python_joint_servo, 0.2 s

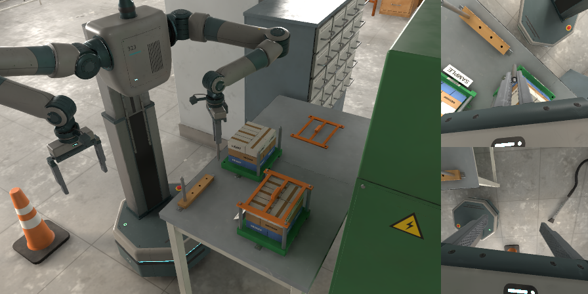R joints -6 111 -6 132 -82 67 -140, 382 -465 283, 0 0 -100, 0 -100 0, 128. L joints 86 27 -101 126 -101 82 -18, 446 69 178, 0 -1 -100, -88 47 -1, 13. Torso joints 808. Base. Camera 1342 -754 1070, -58 54 -61, 71 71 -4
right.servo_j([-0.109, 1.944, -0.107, 2.297, -1.423, 1.163, -2.446])
right.gripper.move(0.128)
left.servo_j([1.503, 0.470, -1.756, 2.193, -1.756, 1.426, -0.322])
left.gripper.move(0.013)
torso.move(0.808)
base.move(0.000, 0.000, 0.000)

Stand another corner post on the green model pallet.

right.servo_j([-0.114, 1.942, -0.106, 2.295, -1.427, 1.161, -2.446])
left.servo_j([1.490, 0.546, -1.792, 2.223, -1.789, 1.406, -0.439])
left.gripper.move(0.000)
torso.move(0.809)
